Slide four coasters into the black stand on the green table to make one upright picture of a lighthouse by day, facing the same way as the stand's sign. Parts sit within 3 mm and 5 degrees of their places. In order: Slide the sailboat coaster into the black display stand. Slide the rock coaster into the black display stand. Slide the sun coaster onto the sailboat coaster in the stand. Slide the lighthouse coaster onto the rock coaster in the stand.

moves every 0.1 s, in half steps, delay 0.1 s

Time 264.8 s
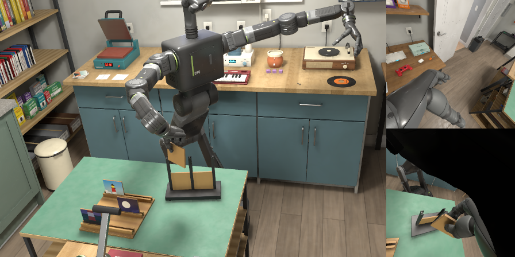C530 R455726609492599509560498580002t515538625i524555626m507555626r490543556l478542551e418679654 L668688748439567459428475565096t515512623i521394624m504394625r487393622l472396602e606665798

R541498531502458498500e538492494
R539498531502458498500e536490493
R541498531502458498500e538482496
R541498531502458498500e539476498
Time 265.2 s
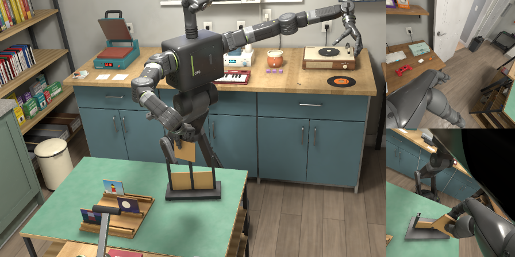C530 R462726614491599508539496592002t515538625i524555626m507555626r490543556l478542551e424677653 L668688748439567459428475565096t515512623i521394624m504394625r487393622l472396602e606665798

R541498531502458498500e541472500
R542498531502460498500e541478500
R544500534502466498500e535488499
R542504533502474498500t502511497i499495498e527498499
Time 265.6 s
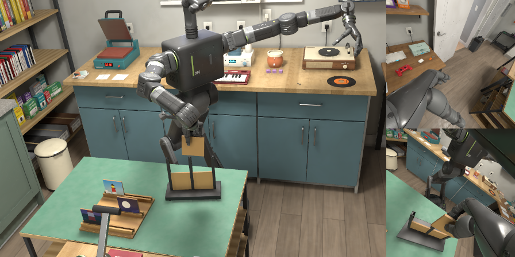C530 R470726620490599507513495599002t515538625i524555626m507555626r490543556l478542551e431673653 L668688748439567459428475565096t515512623i521394624m504394625r487393622l472396602e606665798

R537510528e518502500
R527512520
R512512511
R499508504
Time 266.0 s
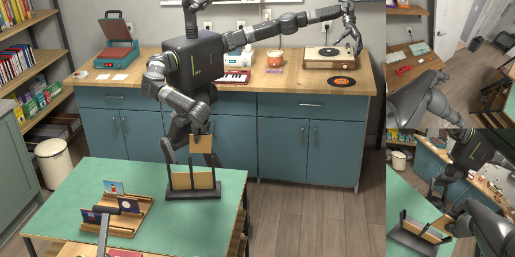C530 R477728624490599507507494600002t515538625i525555626m507555626r490543556l478542551e434673653 L668688748439567459429475565096t515512623i521394624m504394625r487393622l472396602e606665798

hold
hold
hold
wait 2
R496498499498500500500
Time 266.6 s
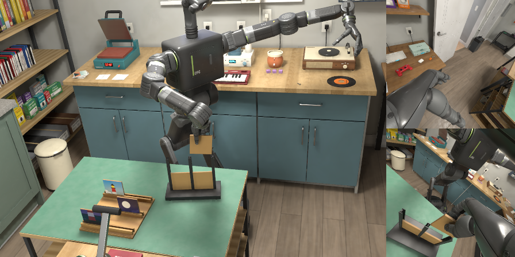C530 R476729625490599507507494600002t515538625i525555626m507555626r490543556l478542551e433673653 L668688748439567459428475565096t515512623i521394624m504394625r487393622l472396602e606665798

R494498499
hold
hold
hold
